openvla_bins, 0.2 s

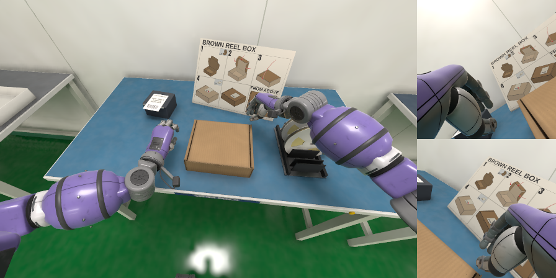R 165 -92 622, -29 43 85, -19 -90 39, 12, tips 15 34 124, 21 61 126, 4 60 125, -12 61 121. L -121 -15 581, 12 -14 98, -10 98 15, 18, tips 15 -32 123, 21 -63 125, 4 -67 125, -13 -67 121. Base. Camera 555, 0 -63 -78

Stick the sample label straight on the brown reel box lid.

131 132 121 137 114 104 32 128 128 128 128 128 128 128 128 128 128 128 128 100 118 146 148 131 128 64 128 128 128 129 127 128 129 129 128 128 128 128 128 128 128
